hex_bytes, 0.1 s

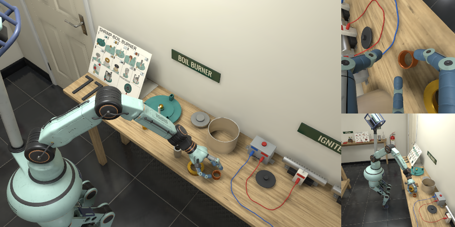R 203 1272 735, 70 64 -31, -58 77 27, 62, tips 0 -39 147, 33 19 147, -34 20 147. Base. Camera 1330, 0 76 64, 100 0 0

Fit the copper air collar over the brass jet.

8018178708137FF80B902800800800800800800800800800800800800
